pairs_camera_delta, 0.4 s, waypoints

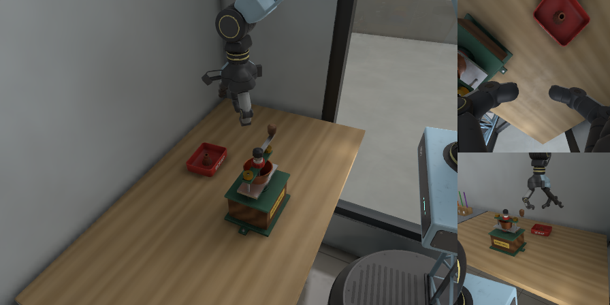R 35 -110 997, 6 77 64, -23 -61 76, 41, tips 0 -33 158, 30 124 157, 0 31 160, -30 125 156. Camera 767, -6 -77 -63

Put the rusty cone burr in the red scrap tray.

position x=+18 y=-93 z=-4 rotation rx=+0.0 ry=+0.0 rz=+0.1 grip=+29 thumb thumb_x=+0 thumb_y=-15 thumb_z=+17 index index_x=+0 index_y=+0 index_z=+1 middle middle_x=+0 middle_y=+15 middle_z=+17 ring ring_x=+0 ring_y=+0 ring_z=+0
